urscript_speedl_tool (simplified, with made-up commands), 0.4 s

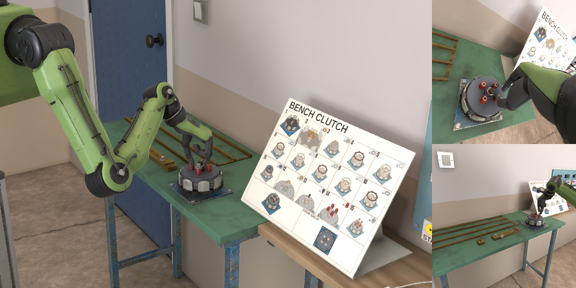R -45 736 1594, 0 100 0, 100 0 4, 11, tips 15 29 124, 15 66 126, 6 44 74, -10 40 66. Base. Camera 844, 0 40 92, 100 -1 0

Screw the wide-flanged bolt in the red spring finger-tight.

speedl(in_tool([0.000, 0.001, 0.016, 0.00, 0.00, -0.02]), a=5)
rq_move(227)
set_thumb([0.000, 0.000, 0.000])
set_index([0.000, 0.000, 0.000])
set_middle([0.000, 0.000, 0.000])
set_ring([0.000, 0.000, 0.000])
set_base([0.000, 0.000, 0.000])
